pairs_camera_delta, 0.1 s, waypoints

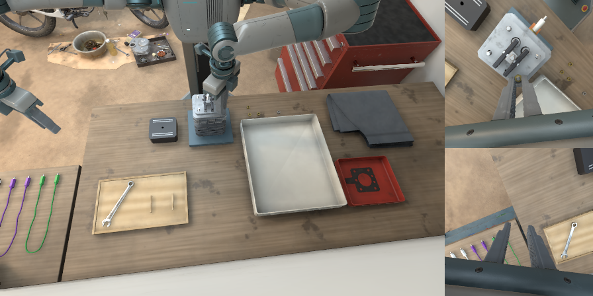R -525 -66 673, -2 44 90, 91 38 -16, 33. L -4 -141 768, -2 44 90, 55 -74 38, 12. Base. Camera 813, 2 -44 -90

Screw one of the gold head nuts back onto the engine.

R: position x=+0 y=+0 z=+0 rotation rx=-0.2 ry=-0.1 rz=-0.2 | L: position x=-1 y=+2 z=+0 rotation rx=-0.3 ry=+8.3 rz=+16.9 grip=-12 | base forward=+0 left=+0 turn_left=+0.0
